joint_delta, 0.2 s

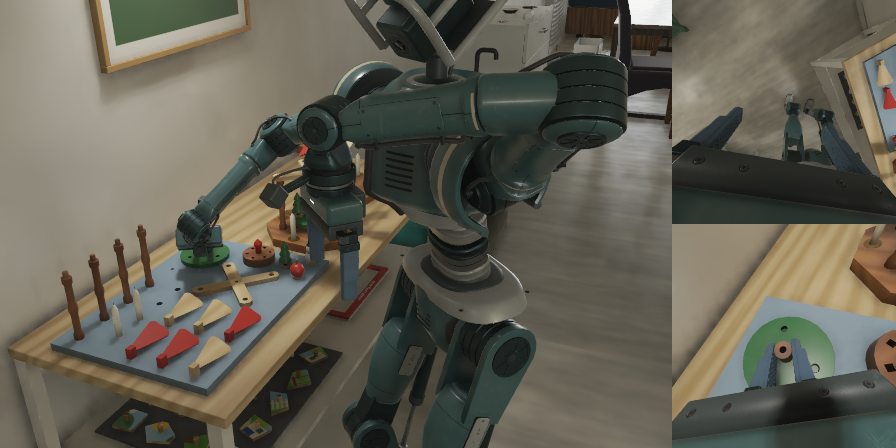R joints 42 60 -77 75 -146 89 135, 368 -589 808, -20 -73 -65, -97 26 1, 21. L joints -17 127 33 127 -55 78 -131, 329 256 1158, 0 0 -100, 0 -100 0, 110. Torso joints 462. Base. Camera 617 1025 1613, -33 -84 -42, -93 37 -3

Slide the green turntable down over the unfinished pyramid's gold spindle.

R530538507576491531462479 B500500500
